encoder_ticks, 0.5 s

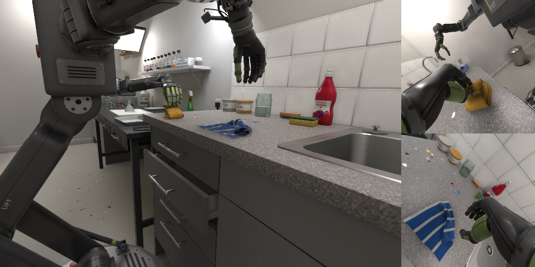R joints 103 74 -86 120 -97 69 -151, 449 -278 1083, 1 0 -100, 94 33 1, 38, tips 15 20 124, 21 74 125, 4 73 126, -12 74 122, -28 76 109. L joints 42 52 -44 102 126 -72 -70, 382 121 970, -10 -49 -87, 18 85 -50, 2, tips 16 -38 124, 21 -57 126, 4 -54 126, -13 -53 122, -29 -55 110. Torso joints 430. Base. Camera -19 -759 1052, 53 82 -22, 84 -54 2
3216,2895,1068,3410,949,2833,326,38,15,20,124,21,74,125,4,73,126,-12,74,122,-28,76,109,2525,2638,1553,3213,3477,1228,1249,2,16,-38,124,21,-57,126,4,-54,126,-13,-53,122,-29,-55,110,430,0,0,2048

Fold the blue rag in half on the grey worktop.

3216,2895,1068,3410,949,2833,326,38,15,19,124,21,74,126,4,73,125,-12,74,122,-27,76,109,2622,2692,1552,3299,3404,1239,1437,38,15,-20,124,21,-74,125,4,-73,125,-12,-74,121,-28,-76,109,430,0,0,2048
